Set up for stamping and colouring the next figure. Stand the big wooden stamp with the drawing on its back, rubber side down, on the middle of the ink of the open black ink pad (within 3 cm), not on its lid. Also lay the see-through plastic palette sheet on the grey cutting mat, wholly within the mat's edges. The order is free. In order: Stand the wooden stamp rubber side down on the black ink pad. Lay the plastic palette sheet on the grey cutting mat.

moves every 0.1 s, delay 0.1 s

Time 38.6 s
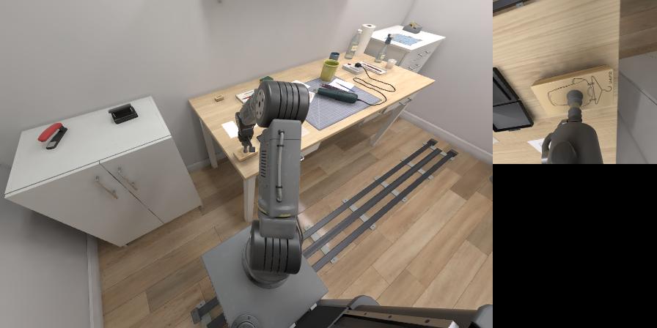C552 R502659399500600500414500448000e521553336

R506481503
R507487503
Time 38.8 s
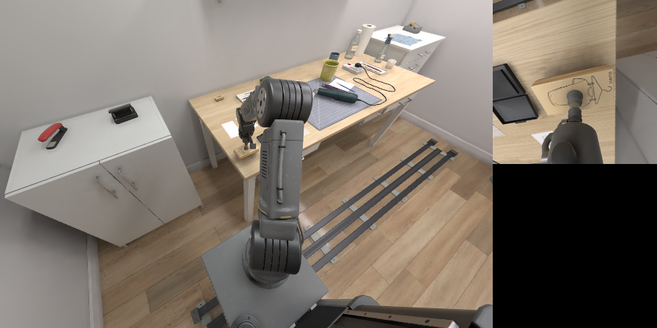C552 R503654400500600500414500448000e521551333

hold
R501498500
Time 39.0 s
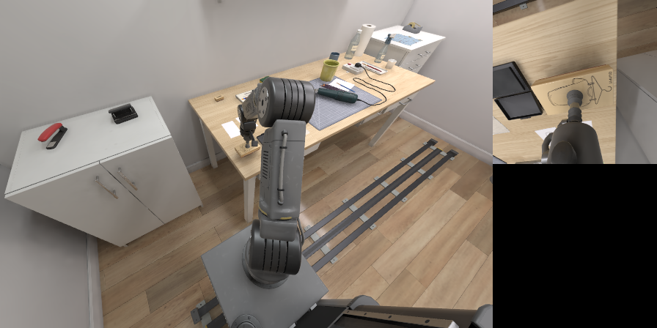C552 R504652400500600500414500448000e522550333

R500500500
hold
R501500500
R506499502
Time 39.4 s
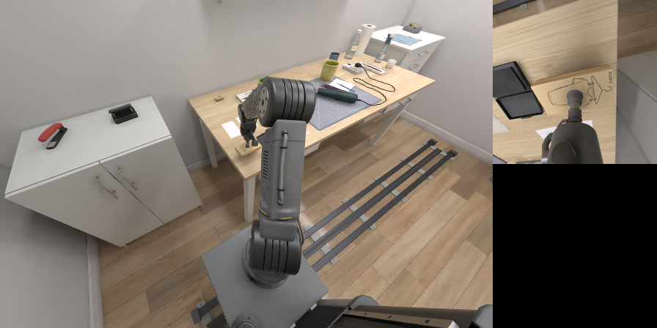C552 R504652400500600500414500448000e522550332

R514499505
R525498510
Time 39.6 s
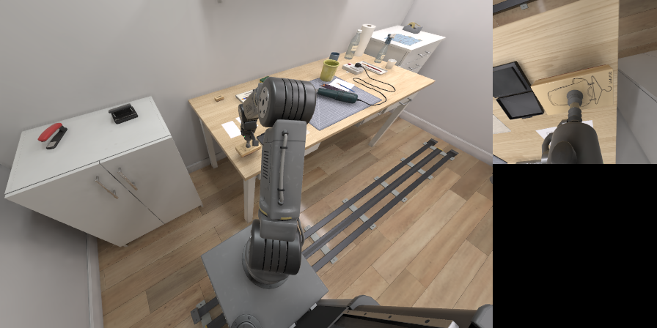C552 R505652401500600500414500448000e522550332

R534497514
R541496516
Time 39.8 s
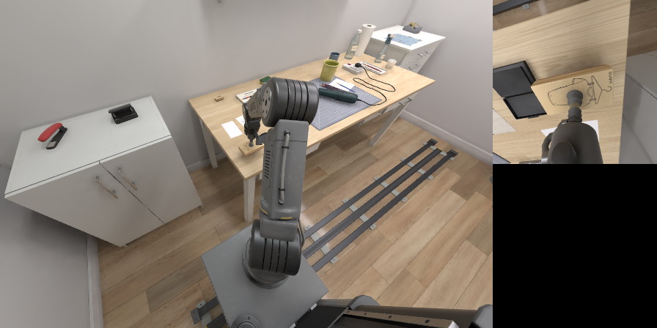C552 R512651403500600500414500448000e526552334

R545496517
R544498516
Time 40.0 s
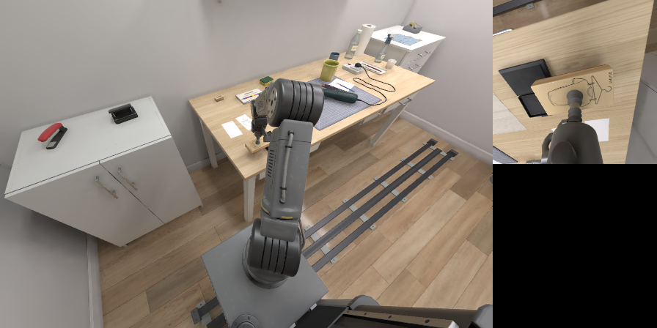C552 R519651406500600500414500448000e528553334

R540500515e520512507
R532506512
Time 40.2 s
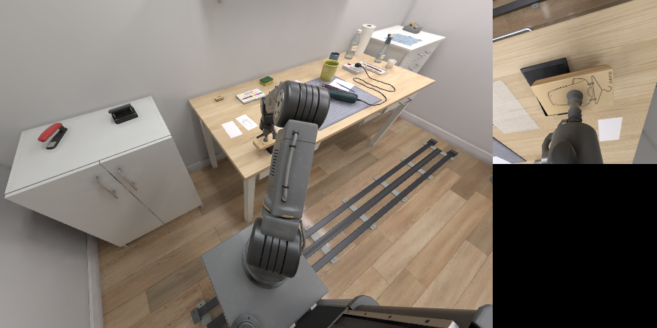C552 R531650410500600500414500448000e535556336

R524512509
R513514505
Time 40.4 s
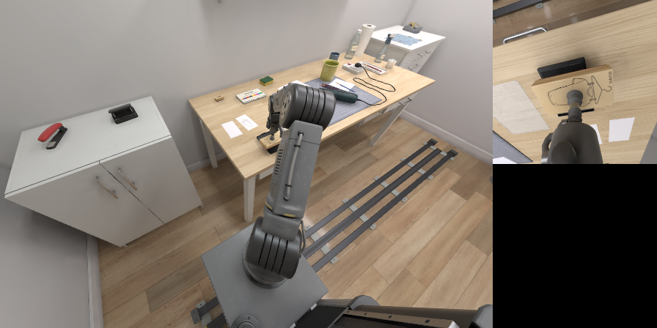C552 R537651412500600500414500448000e536557337

R505514502
R501511500
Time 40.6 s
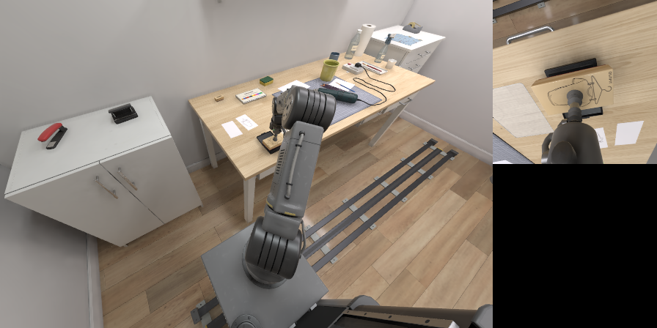C552 R540655414500600500414500448000e538560339

R500508500
hold
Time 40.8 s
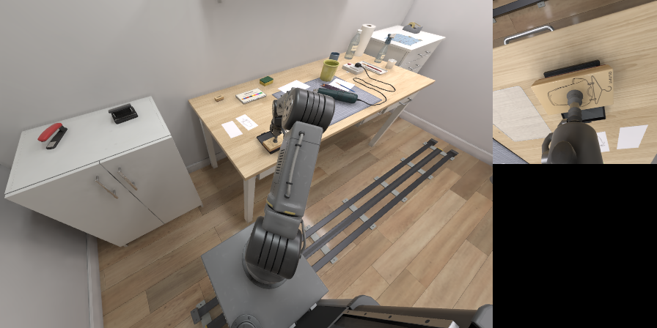C552 R540658414500600500414500448000e538561340

R500502500
hold
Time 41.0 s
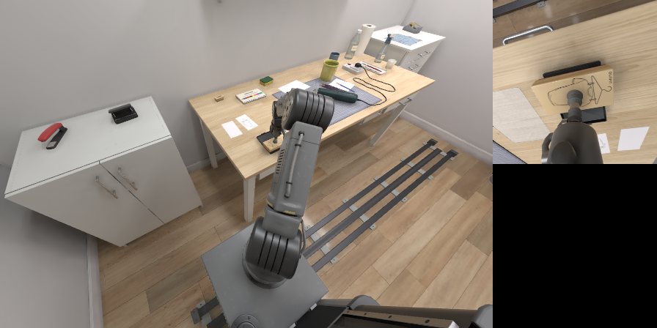C552 R540658414500600500414500448000e538562340

hold
R499501500500500500530
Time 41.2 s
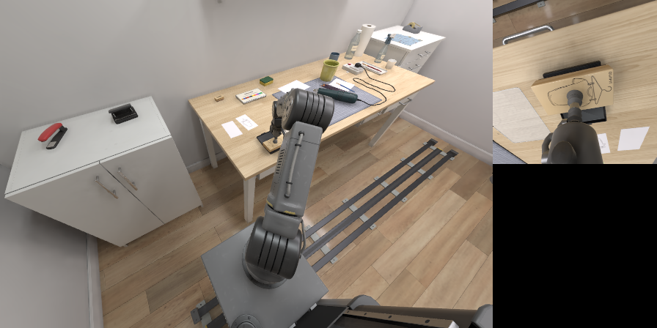C552 R540658414500600500414500448000e538562340

hold
hold
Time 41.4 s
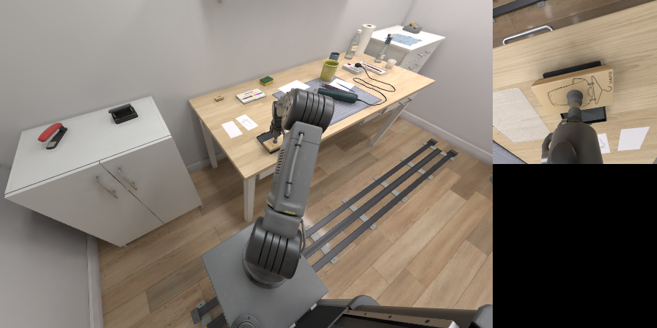C552 R540658414500600500414500448000e538562340

R500501500
hold
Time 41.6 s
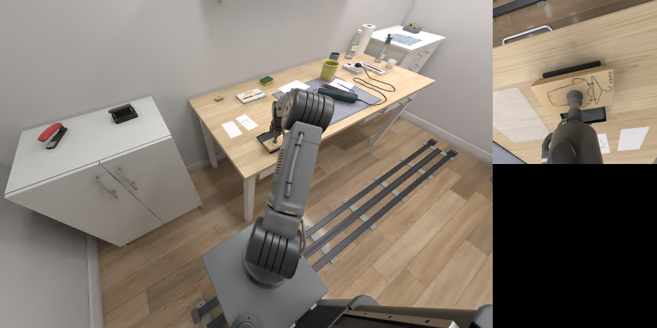C552 R540658414500600500414500448040e538562340

hold
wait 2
R500496500
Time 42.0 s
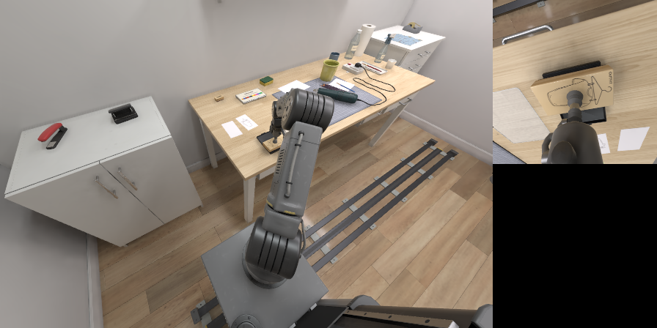C552 R540658414500600500414500448040e538562340

R500491500
R499484502
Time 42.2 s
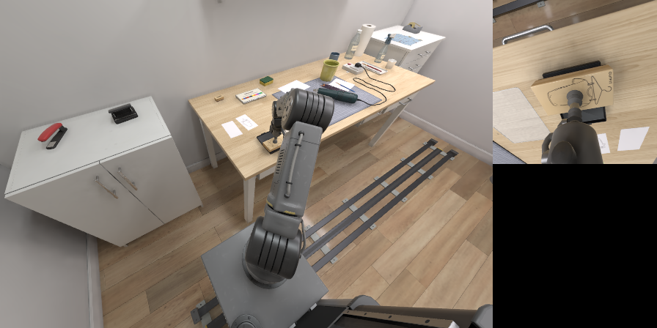C552 R540658414500600500414500448040e538561340

R496478507
R489478518
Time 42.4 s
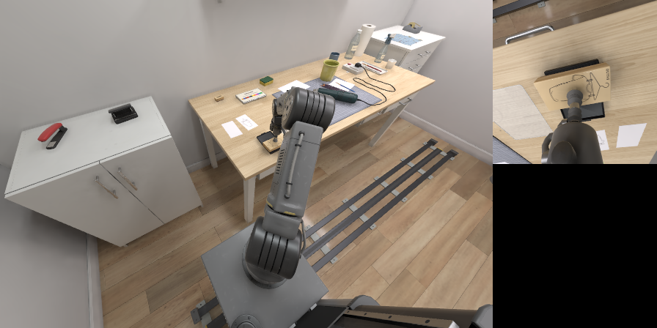C552 R540654414500600500414500448040e538560339

R483484527
R481492530
